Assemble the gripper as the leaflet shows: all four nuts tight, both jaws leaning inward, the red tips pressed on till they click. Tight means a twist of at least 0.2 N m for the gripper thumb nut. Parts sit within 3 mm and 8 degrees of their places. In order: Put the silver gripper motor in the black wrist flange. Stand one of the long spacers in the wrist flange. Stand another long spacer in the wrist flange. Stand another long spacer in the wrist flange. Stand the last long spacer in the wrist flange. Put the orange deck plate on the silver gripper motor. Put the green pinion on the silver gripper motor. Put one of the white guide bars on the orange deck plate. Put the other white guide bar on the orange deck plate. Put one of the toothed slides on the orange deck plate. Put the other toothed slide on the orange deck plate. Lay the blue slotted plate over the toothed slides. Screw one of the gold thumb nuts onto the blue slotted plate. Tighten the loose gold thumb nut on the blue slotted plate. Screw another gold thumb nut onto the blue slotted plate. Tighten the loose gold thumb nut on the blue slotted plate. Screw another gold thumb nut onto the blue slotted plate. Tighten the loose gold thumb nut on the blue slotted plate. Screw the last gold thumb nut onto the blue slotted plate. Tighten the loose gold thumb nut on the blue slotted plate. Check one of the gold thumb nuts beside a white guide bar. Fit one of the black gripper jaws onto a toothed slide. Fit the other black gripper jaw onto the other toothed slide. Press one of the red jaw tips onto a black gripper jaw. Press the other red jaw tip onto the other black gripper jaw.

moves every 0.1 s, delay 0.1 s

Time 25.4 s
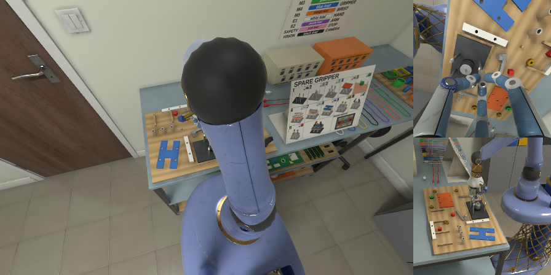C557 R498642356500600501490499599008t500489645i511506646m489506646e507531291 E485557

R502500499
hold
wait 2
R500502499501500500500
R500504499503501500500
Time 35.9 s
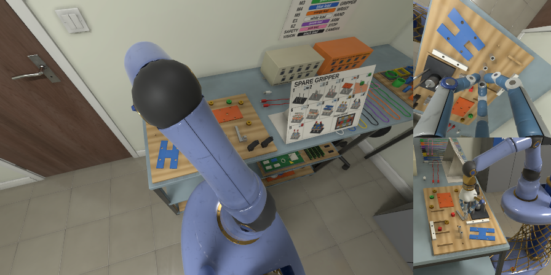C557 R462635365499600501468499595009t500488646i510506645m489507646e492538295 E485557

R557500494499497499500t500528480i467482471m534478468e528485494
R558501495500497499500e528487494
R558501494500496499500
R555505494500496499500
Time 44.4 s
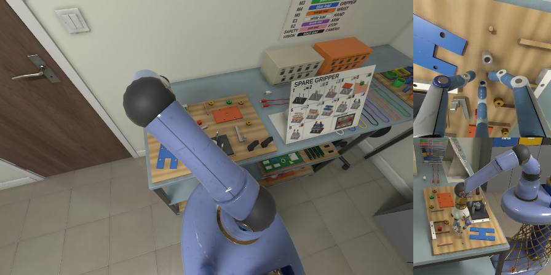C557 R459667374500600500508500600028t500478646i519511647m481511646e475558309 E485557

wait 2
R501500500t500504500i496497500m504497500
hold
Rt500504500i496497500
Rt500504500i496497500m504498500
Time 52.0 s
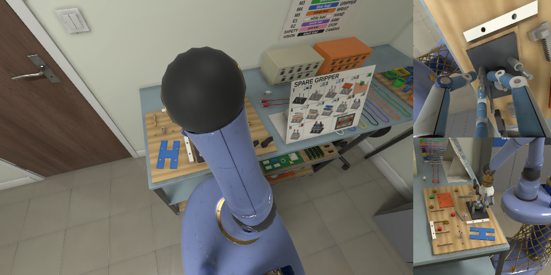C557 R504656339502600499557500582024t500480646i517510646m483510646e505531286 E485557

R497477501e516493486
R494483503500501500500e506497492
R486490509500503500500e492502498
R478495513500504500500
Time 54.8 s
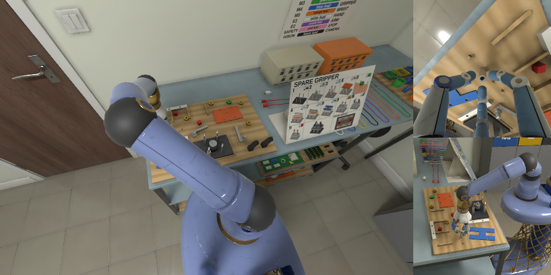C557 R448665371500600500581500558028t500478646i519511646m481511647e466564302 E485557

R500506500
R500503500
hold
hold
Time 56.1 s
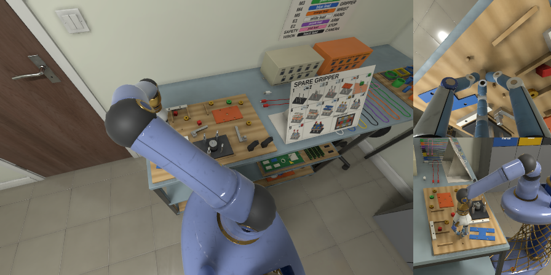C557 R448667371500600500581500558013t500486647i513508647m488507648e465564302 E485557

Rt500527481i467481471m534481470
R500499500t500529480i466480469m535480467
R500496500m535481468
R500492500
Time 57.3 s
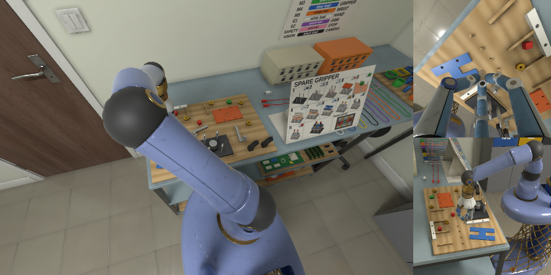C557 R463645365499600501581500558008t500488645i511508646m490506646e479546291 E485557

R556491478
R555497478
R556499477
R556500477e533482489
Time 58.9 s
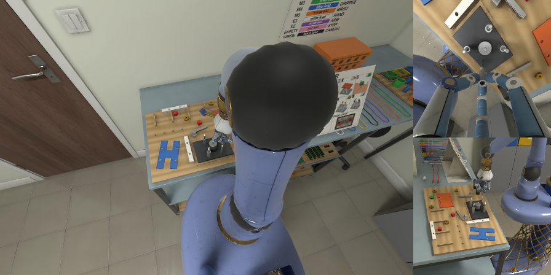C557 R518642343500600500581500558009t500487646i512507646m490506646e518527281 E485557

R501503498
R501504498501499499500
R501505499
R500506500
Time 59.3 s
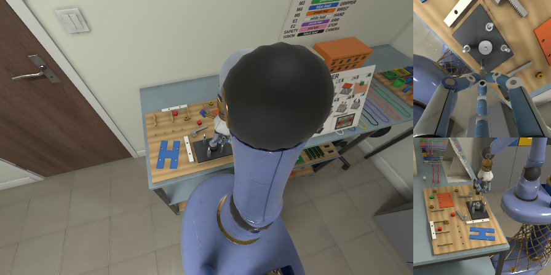C557 R519644342502600501581498559009t500487646i512507646m490506646e517527281 E485557

R500506501
R500505500
R500504500
R500502500
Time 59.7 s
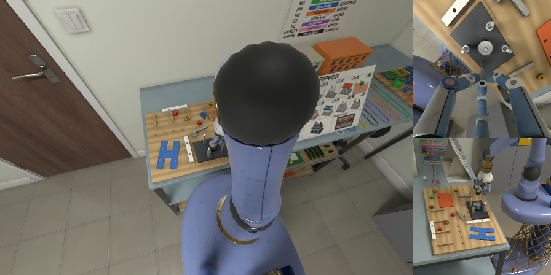C557 R519646342502600501581498559009t500487646i512507646m490506646e514528283 E485557

hold
hold
R500506500
R500514500
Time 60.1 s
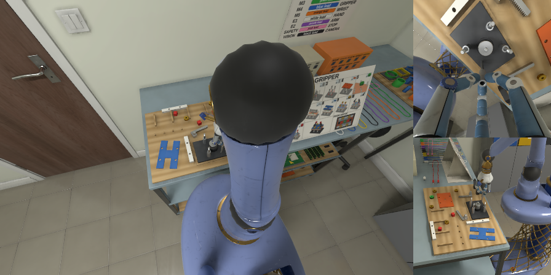C557 R519647342502600501581498559009t500487646i512507646m490506646e513528283 E485557

R500518500t500522487i474482479m527486480
R500520500t500524485i471480475m530484476
R500521500t500527482i468479471m532482472
R501521500t500528481i467478469m533481470
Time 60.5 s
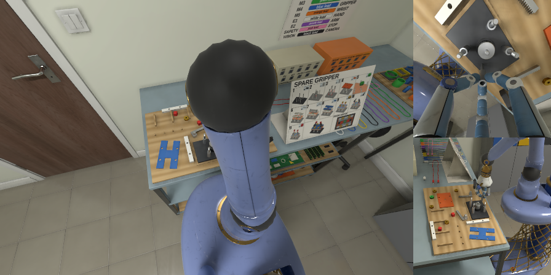C557 R519655342502600501581498559009t500488646i512507646m491506646e505531291 E485557

R501519499
R501516499
R501511499
R501506500
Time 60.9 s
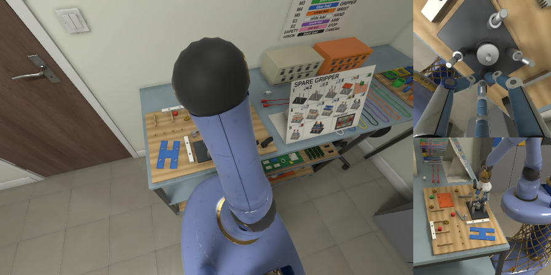C557 R519663342502600501581498559008t500488646i513506646m491506646e502534297 E485557

hold
R500500499
hold
hold
Rt500515492i481488487m518489488
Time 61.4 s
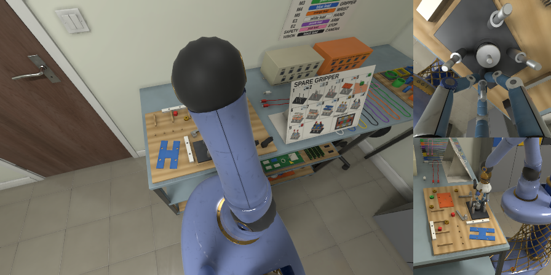C557 R519664342502600501581498559011t500486646i514507646m490506646e502534298 E485557

Rt500501500i499500500m501500500
Rt500499500i501500500m499500500
Rt500499500i501500500m499501500
Rt500498499i501500499m499501499
Rt500498499i501501499m498501499
Rt500495500i503502500m493503500
Ri503503500
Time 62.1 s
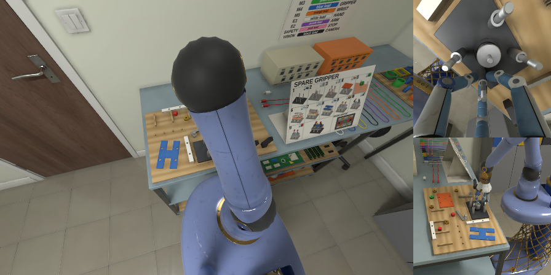C557 R519664342502600501581498559018t500483646i517509646m487508645e502534298 E485557

Rt500497501i502502501
Ri500501501
R500497500i499500500
R500493500
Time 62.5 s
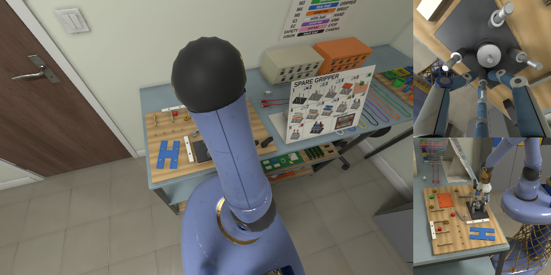C557 R519664342502600501581498559025t500480647i518510647m483510646e503534297 E485557

R500487501
R500480501
R500480500
R500486500
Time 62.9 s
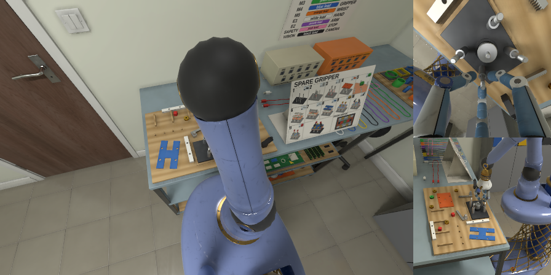C557 R519657342501600501581498559024t500480647i518510646m483510646e506531291 E485557

R500492500
R500496500
R500498500
hold
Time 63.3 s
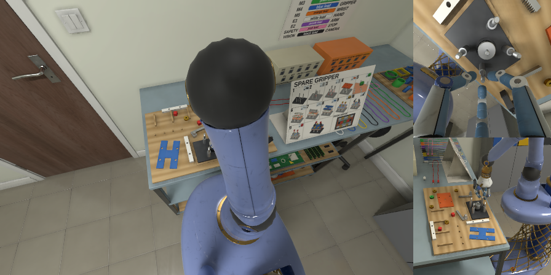C557 R519654342502600501581498559024t500480647i518510646m483510646e508530289 E485557

hold
hold
R500497500t500494500i505503500m495503500
R500493500t500488500i510506500m490506500
R500488500500501500500t500484500i514508500m486508500
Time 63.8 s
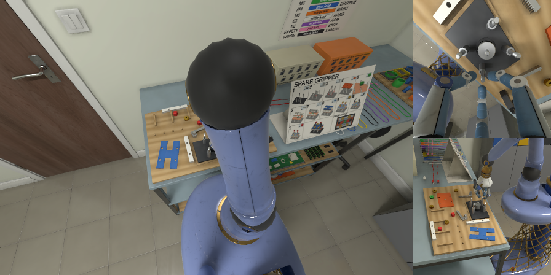C557 R519653342502600501581498559030t500476647i520512646m480512646e509530287 E485557

R500485502t500483500i516509500m484509500e507497489
R501488509500501500500t500483500i516509500m484509500e498500498
R501493517499503500500t500483500i516509500m484509500e489504509
R501496527499505501500t500483500i516509500m484509500e480510521
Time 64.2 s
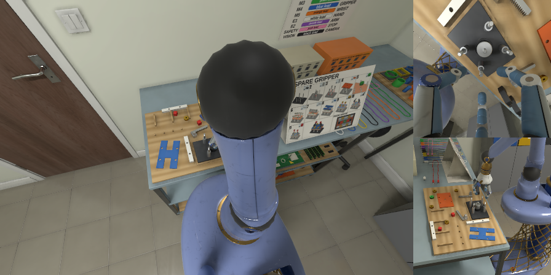C557 R519648345501600501582498557073t500454647i538522647m462522646e509530287 E485557

R501499536499506501500t500484500i515509500m485509500e475515530
R502503546499508501500i510506500m490506500
R503508553499510502500
R503514555500510503500
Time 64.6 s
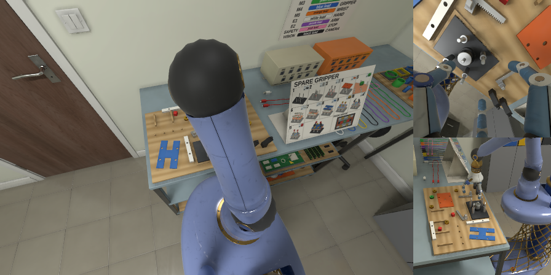C557 R519648362500600498588501548110t500436647i555532647m445532647e498539304 E485557

R503519556500510503500
R503523555501509502500
R503524552501509502500
R502521543501508502500
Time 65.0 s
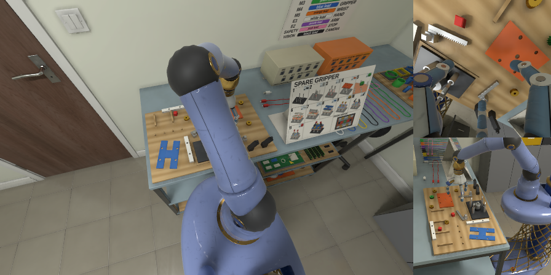C557 R520658386497600497594504535112t500436647i555532647m445532647e496555326 E485557

R502516533501506502500
R501509522502504501500
R500504512502502501500e500509507
R500501506
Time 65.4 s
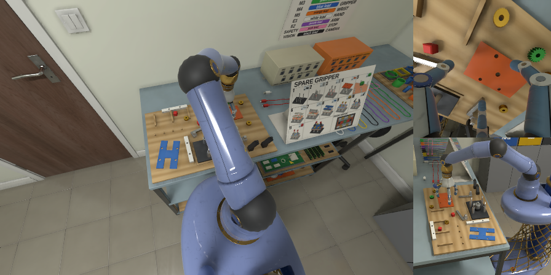C557 R521664399494600497596506527112t500436647i555532647m445532647e497563334 E485557

R500500503
hold
hold
R499503500
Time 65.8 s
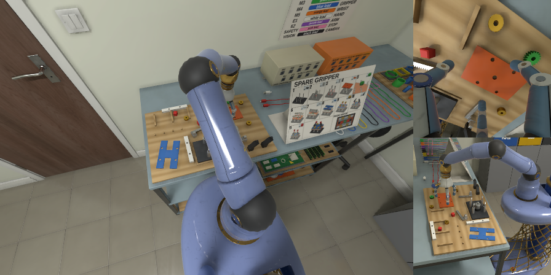C557 R521664400494600498596507527112t500436647i555532647m445532647e497563335 E485557

R499507501
R499511501
R500513500
R500513500
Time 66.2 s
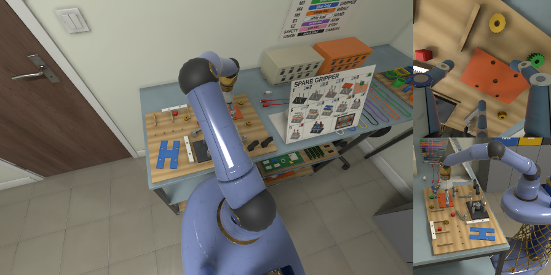C557 R520668400494600498596507527112t500436647i555532647m445532647e497566336 E485557

R500512500
R500511500
R501509500
R501506500
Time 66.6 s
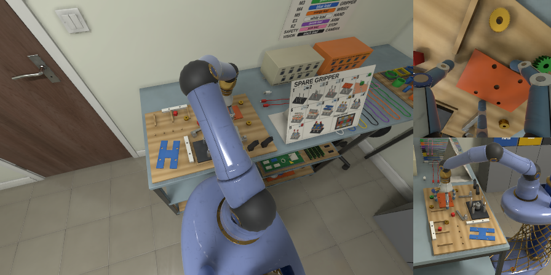C557 R520672401494600498596506527112t500436647i555532647m444532646e497568338 E485557

R500508500
R500508500500501501500
hold
Rm501500501
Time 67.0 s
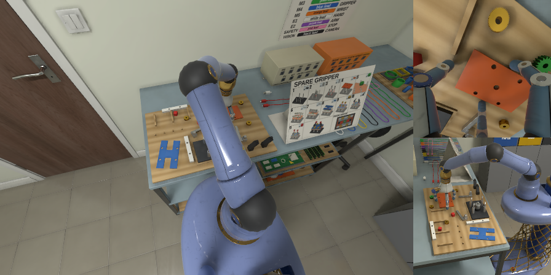C557 R520673401495600499596505526112t500436647i555531646m444532646e496568338 E485557

hold
Rt500504500i497499500m505498501
R500506499t500505500i495498500m506497501
R500504499
Rt500502500i493498501m507497501
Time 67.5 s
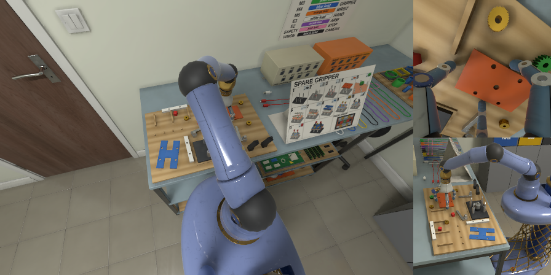C557 R520673401495600499596505526108t500440647i556530646m445531646e496568337 E485557

Rt500502500
Ri493498501m507497501
hold
Rt500501500
Rt500501500
Rt500501500i497500501m503499501
Rt500501500
Rt500501500i498500501
Rt500497500
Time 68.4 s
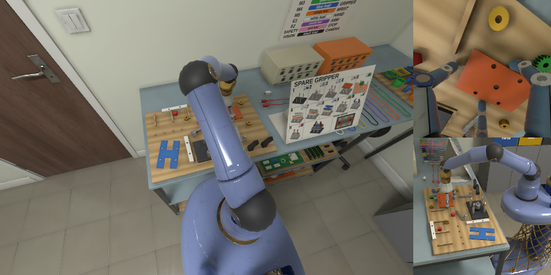C557 R520673401495600499596505526107t500443647i555531646m445532646e496568338 E485557

Rt500506500i486493501m514492501
Rt500519499i470484498m530483498
R499503500t500532494i455475490m546474490
R498501500t500525494i459478489
R497501499t500521493i459481486m543479486
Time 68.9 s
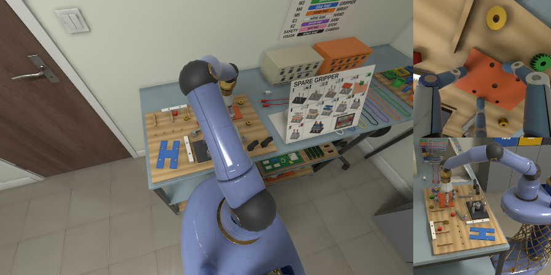C557 R521672401495600499596505526069t500471642i547515646m453517646e496567337 E485557

R499500500t500510497i457487486m544485486
Ri456489485m545487485
Ri455490484m545489484
Rt500501500i454490484m546489484
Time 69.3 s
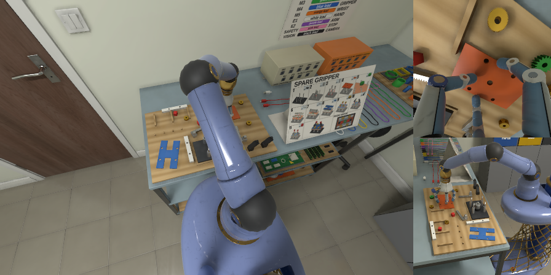C557 R520672400494600498596506526060t500481639i547509646m453511646e497567337 E485557

Rt500502500i453491483m547489483
R500501499i453491483
R500503499i453492483
R499504500
R499504500
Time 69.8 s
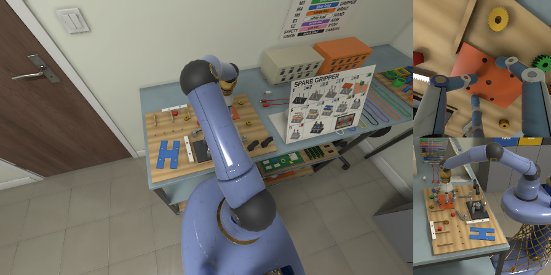C557 R520672401494600498596506526059t500483639i547507645m453509645e497567338 E485557

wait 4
R499502500
R499500500
R499496499
R500493499
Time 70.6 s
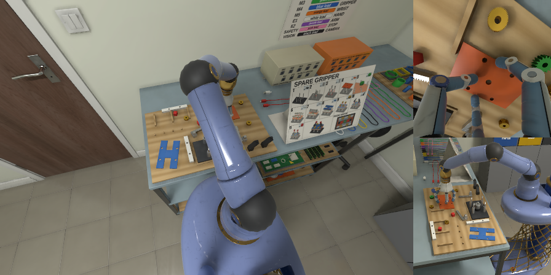C557 R520672400494600498596507526058t500483639i547507645m453509645e497567337 E485557

R501491500m547491483
R500491500
R500491500
R500490500
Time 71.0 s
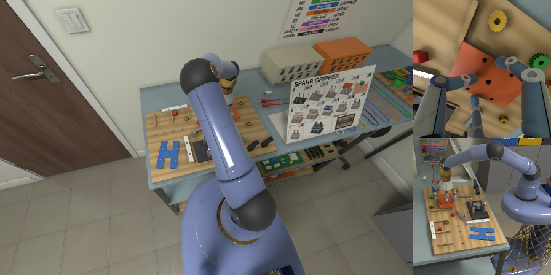C557 R520669400493600498596507526058t500483639i547507645m453508645e497565336 E485557

R499484496
R497478491
R494471482e492479479
R491468472
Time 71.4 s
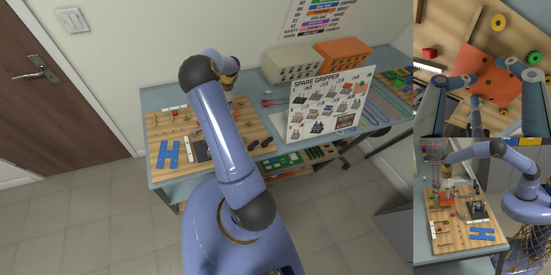C557 R519661397493600499596507526058t500483639i547507645m453508645e496558330 E485557

R486470461
R484476454499500499500
R483483449
R482490446499499499500
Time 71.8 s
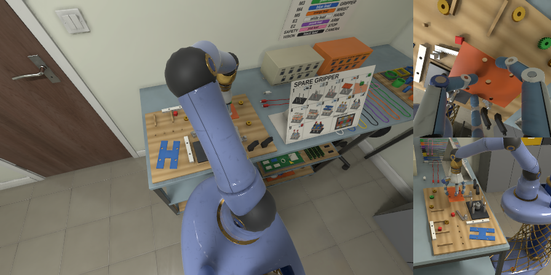C557 R514649380494600499596506526058t500483639i547507645m453507645e494544311 E485557

R482495446
R483499449499500499500e506481456
R486500457e507486464
R488500466499500499500
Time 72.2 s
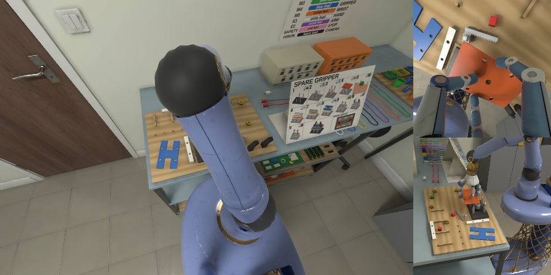C557 R506647357495600500596505526058t500483639i547507645m453507645e498535292 E485557

R492500478
R496500488
R498499494
hold
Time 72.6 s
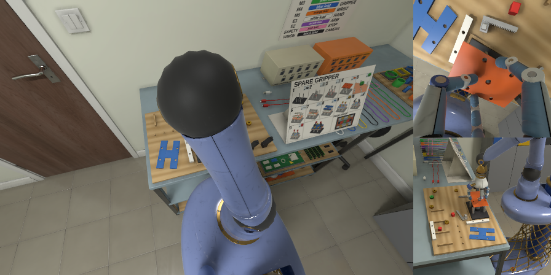C557 R503648349495600499596505527058t500483639i547507645m453507645e500532287 E485557

hold
hold
hold
hold
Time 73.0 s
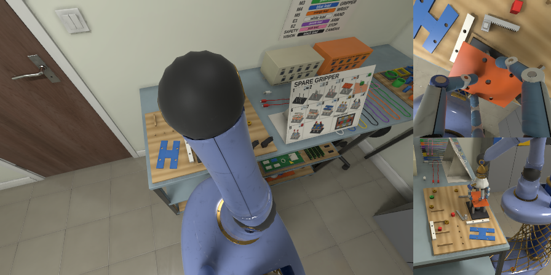C557 R503647348496600499596505527058t500483639i547507645m453507645e500532287 E485557

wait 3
R503500499500499499500
R506502499501499498500
R505503500
R503504500500500499500
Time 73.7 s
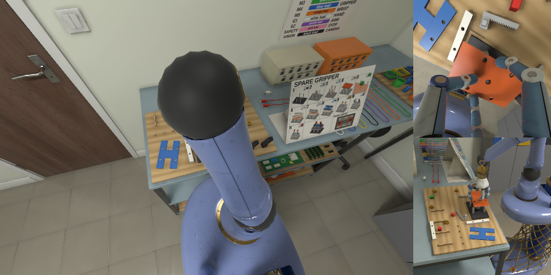C557 R505648348497600500596503527058t500483639i547507645m453507645e500532287 E485557

R501504500
R500504500
R500504500
R500504500
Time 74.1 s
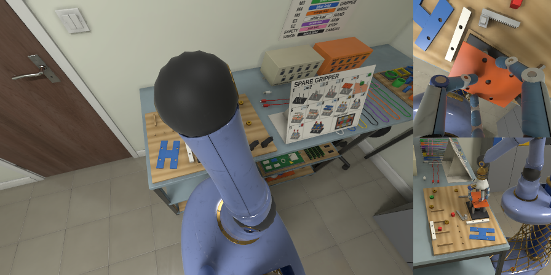C557 R505651348498600499596502527058t500483639i547507645m453507645e498533289 E485557

hold
hold
hold
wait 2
R500506500
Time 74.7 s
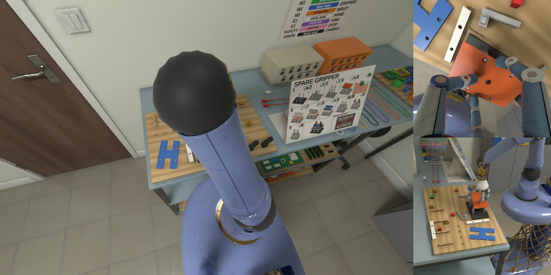C557 R505651348498600500596502527058t500483639i547507645m453507645e498534289 E485557

R500512500
R500514501
R501513500
R501509500
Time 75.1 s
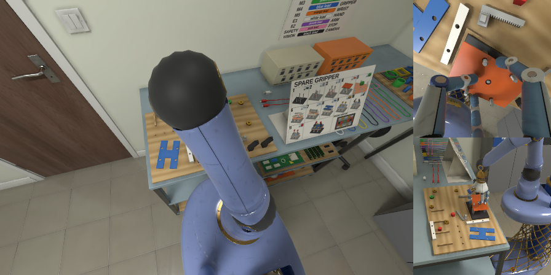C557 R505657348498600499596502527058t500483639i547507645m453507645e495536293 E485557

R500505500
hold
hold
hold
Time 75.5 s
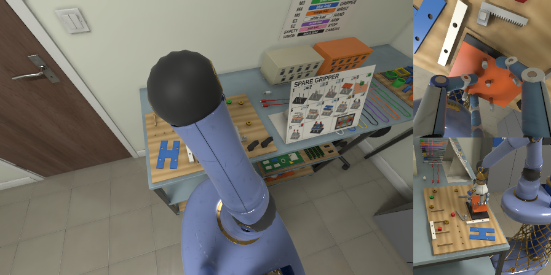C557 R505659348498600500596502527058t500483639i547506645m453507645e495536294 E485557

hold
Ri455489483m545489483
Rt500491503i462493489m538492489
Rt500473507i482504499m518504499
Rt500461507i502517502m497516502
Rt500467503i509520501m491520501
Rt500474500i511520500m489520500
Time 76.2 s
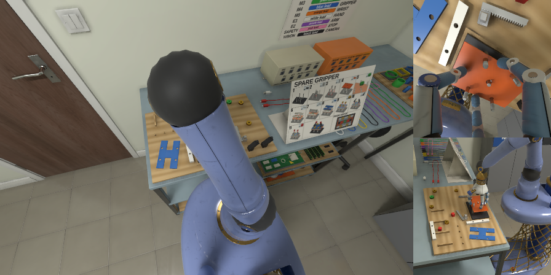C557 R505658348498600500596502527089t500446647i549518647m451518647e495536294 E485557

Rt500490499i510515499m489515499
Rt500498500i501509500m499509500
R500499500t500502500i497502500m503502500
R500496500i496499500
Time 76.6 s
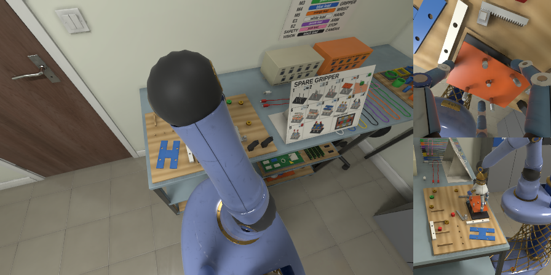C557 R505659348498600499596502527111t500438646i556533646m445533646e495536294 E485557

R500491500i497498500m503498500
R500484500
R500479500
R500482500
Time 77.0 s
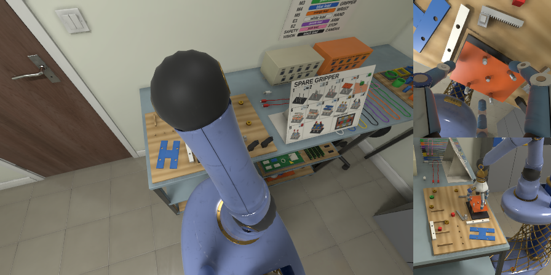C557 R505652348498600500596502528106t500439646i553531646m447531646e498534290 E485557

R500488500
R500494500
R500497500
hold
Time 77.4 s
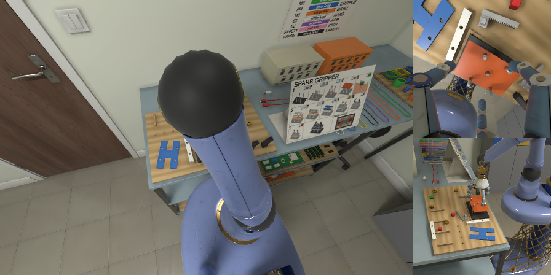C557 R505649348498600500596502528106t500439646i553531646m447531646e500532287 E485557

hold
R502497505i498498500m503498500
R504495510500499500500t500506500i493495500m507495500
R507497519500497499500t500511500i489493500m511493500
